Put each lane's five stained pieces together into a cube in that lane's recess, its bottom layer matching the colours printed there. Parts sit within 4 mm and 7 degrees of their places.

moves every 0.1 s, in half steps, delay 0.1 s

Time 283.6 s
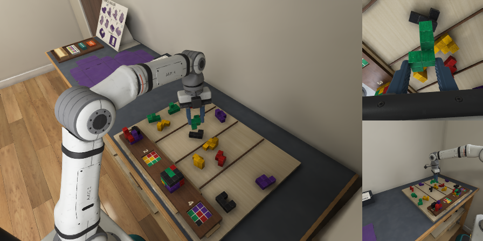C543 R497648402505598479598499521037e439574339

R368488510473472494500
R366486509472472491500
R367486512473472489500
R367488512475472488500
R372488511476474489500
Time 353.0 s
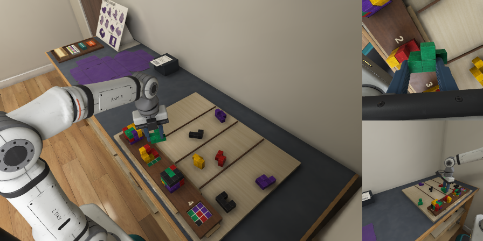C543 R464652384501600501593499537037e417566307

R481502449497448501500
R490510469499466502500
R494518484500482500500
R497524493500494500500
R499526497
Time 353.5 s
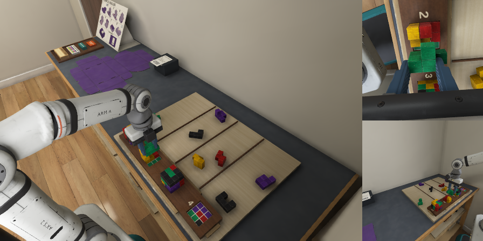C543 R461656376500600500579500561037e413567301

R502516501
R500506500
hold
hold
R502510501
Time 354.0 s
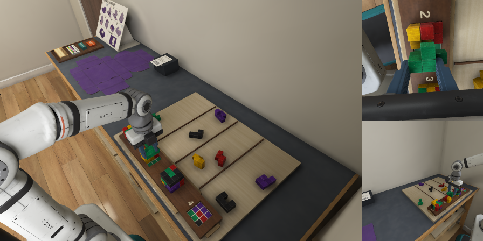C543 R461658376500600500579500561037e414567301

R502520501
R502530501
R502534501
R502536501
R500532500
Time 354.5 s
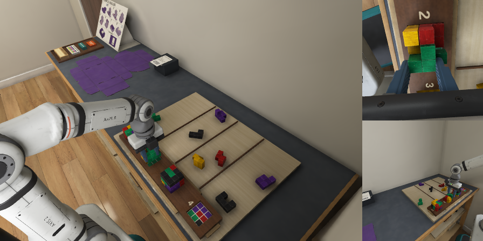C543 R462666376500600500579500561037e416566305

R498524499
R498518499
R500510500
hold
hold
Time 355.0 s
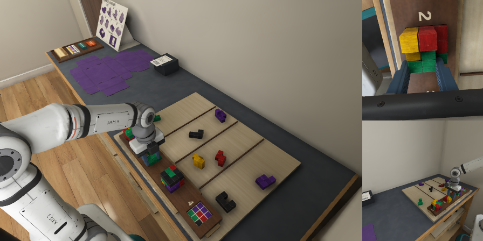C543 R461670376500600500579500561037e417566306

R500500500498500499510
R500500500500500500507
hold
hold
R500492500
R500476500
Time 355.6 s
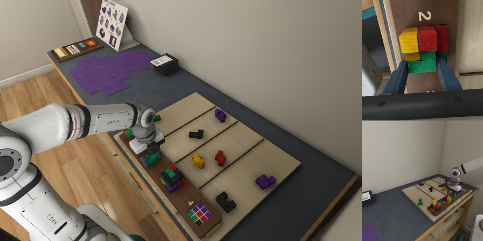C543 R461670376500600500579500561044e417566306

R500454500
R500430500
R504430498498504499503
R509448494498512499500
R521474487500528500500
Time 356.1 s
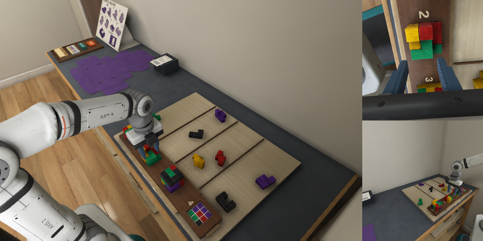C543 R462656375500600500581500559046e413567301

R533490479500548500500
R547498469500566500500
R559500462500582500500
R565500457500590500500
R566500455500594500500
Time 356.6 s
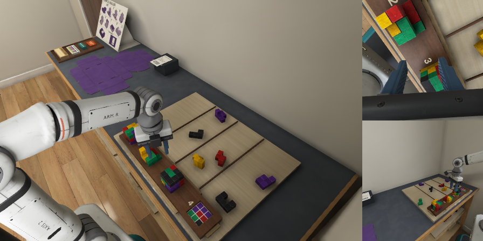C543 R473654368500600500600500508047e413567302

R568500456500594500500
R568500456500594500500
R566500455500594500500
R565500457498594499500
R565500457498594499500
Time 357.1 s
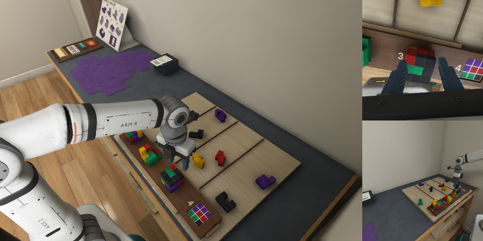C543 R491654356499600500571501430047e417566307

R568500456500594500500
R566500455500594500500
R568500456498594499500
R567500458498592499500
R565500457500594500500
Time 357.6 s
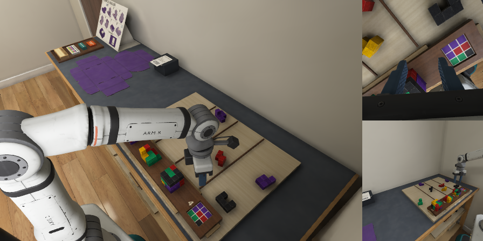C543 R509654345499600500493500400047e427567311

R565500457501592498500
R561500459500588500500
R553500463500576500500
R542500473498560499500
R527508482498538499500
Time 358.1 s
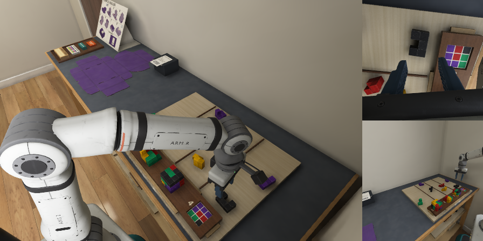C543 R524654334499600500426500433047e438569312

R513526492500520500500
R505538496500508500500
R503542499
R500530500
R499514502
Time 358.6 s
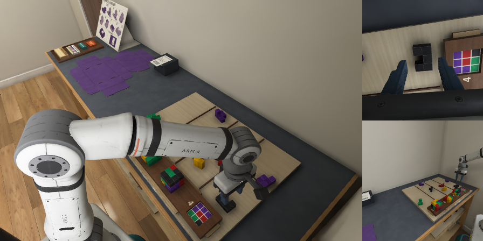C543 R527662332499600500417499444047e442570312

hold
hold
hold
R500524500
R501548498
